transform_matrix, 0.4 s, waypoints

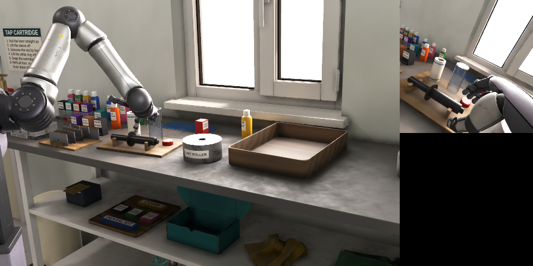R 343 -427 121, 46 28 -84, 81 -52 27, 48, tips 13 10 105, 18 70 106, 3 72 105, -10 71 102. Base. Camera -1156 -516 509, 96 -7 -28, -8 -100 -4
matrix: 0.368 0.808 0.461 0.343 0.806 -0.524 0.276 -0.427 0.464 0.270 -0.844 0.121; gripper: 0.048; thumb: 0.013 0.010 0.105; index: 0.018 0.070 0.106; middle: 0.003 0.072 0.105; ring: -0.010 0.071 0.102
base: 0.000 0.000 0.000

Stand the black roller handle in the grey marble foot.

matrix: 0.364 0.806 0.466 0.408 0.814 -0.519 0.262 -0.433 0.453 0.284 -0.845 0.083; gripper: 0.046; thumb: 0.013 0.010 0.104; index: 0.018 0.068 0.106; middle: 0.003 0.068 0.105; ring: -0.010 0.069 0.102
